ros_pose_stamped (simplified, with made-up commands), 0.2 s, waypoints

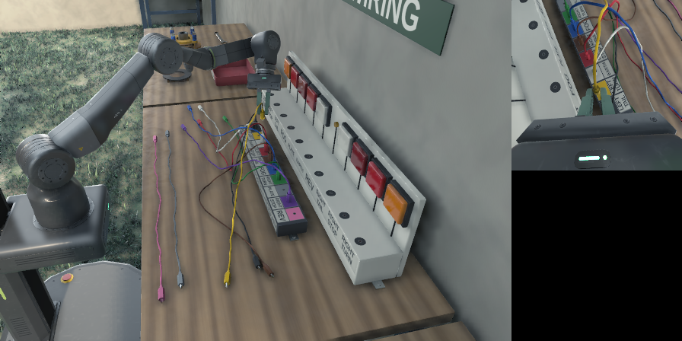R 707 190 907, -16 -48 -86, -95 33 0, 13. Base. Camera 407 -982 1520, 19 79 -58, 97 -23 0
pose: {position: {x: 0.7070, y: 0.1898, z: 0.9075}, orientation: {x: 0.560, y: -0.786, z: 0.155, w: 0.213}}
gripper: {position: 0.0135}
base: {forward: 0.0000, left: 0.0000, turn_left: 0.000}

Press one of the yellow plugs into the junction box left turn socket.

pose: {position: {x: 0.6997, y: 0.1893, z: 0.8671}, orientation: {x: 0.544, y: -0.783, z: 0.173, w: 0.249}}
gripper: {position: 0.0005}
